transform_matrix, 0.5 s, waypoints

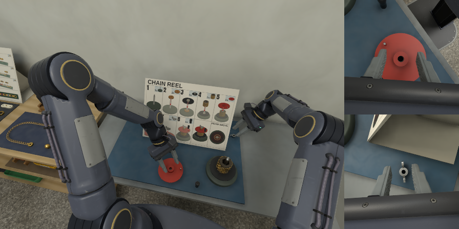R 597 -147 68, -21 45 -87, 91 42 0, 34. L 328 115 77, -29 -41 -87, -82 57 0, 50. Base. Camera 49 23 728, 63 19 -75, 29 -96 0
right matrix: -0.364 0.907 -0.210 0.597 0.787 0.420 0.451 -0.147 0.498 -0.001 -0.867 0.068; gripper: 0.034
left matrix: -0.498 -0.818 -0.287 0.328 -0.709 0.575 -0.408 0.115 0.499 0.001 -0.867 0.077; gripper: 0.050
base: 0.000 0.000 0.000

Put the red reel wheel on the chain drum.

left matrix: -0.498 -0.818 -0.287 0.329 -0.709 0.575 -0.408 0.115 0.499 0.000 -0.867 0.047
